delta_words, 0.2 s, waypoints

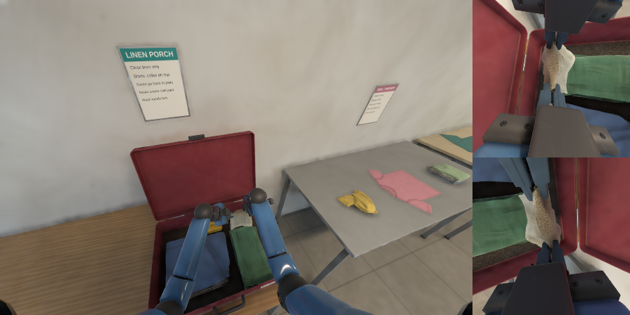R 64 745 499, -11 93 35, -29 -37 88, 8. L -34 749 466, 44 79 43, 22 37 -90, 8. Base. Head 0 38. Camera 930, 0 61 79, 100 0 0

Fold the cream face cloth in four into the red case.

R down 7 tipaway 0 close 3 L down 7 tipaway 0 close 3 B500500500 E499500
